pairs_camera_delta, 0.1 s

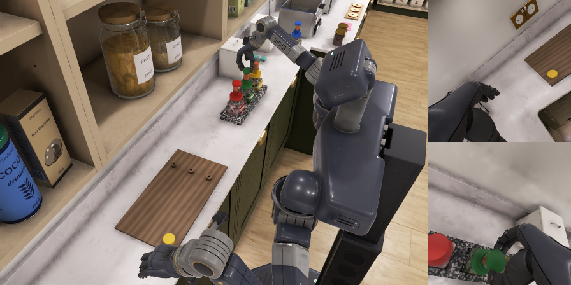R 153 -346 1605, 13 82 55, -70 -32 64, 35, tips 15 21 124, 24 71 125, 6 71 125, -10 42 56, -22 41 51. L -100 313 820, 0 73 68, 90 30 -32, 96, tips 15 12 123, 21 -106 124, 4 -106 125, -13 -107 122, -28 -104 102. Base. Camera 1047, 0 -73 -68

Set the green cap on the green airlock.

R: position x=+0 y=+2 z=+0 rotation rx=+0.9 ry=-0.6 rz=+0.7 grip=-15 thumb thumb_x=+1 thumb_y=+11 thumb_z=-2 index index_x=-1 index_y=-6 index_z=-1 middle middle_x=+0 middle_y=-5 middle_z=-1 ring ring_x=+0 ring_y=+0 ring_z=+0 little little_x=+1 little_y=-1 little_z=+1 | L: position x=-1 y=+0 z=+1 rotation rx=+0.0 ry=+0.1 rz=-0.1 | base forward=+0 left=+0 turn_left=+0.0
